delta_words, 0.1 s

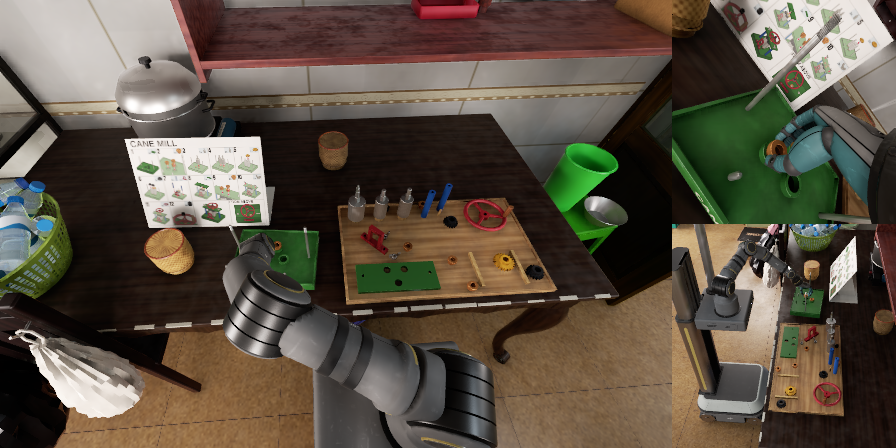R -212 745 461, 0 100 1, -22 -1 98, 23, tips 14 22 105, 17 56 105, 4 57 105. Base. Camera 1542, 0 79 61, 100 0 0

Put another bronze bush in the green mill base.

R up 5 open 3t500499500i500502500m500503500 B500500500
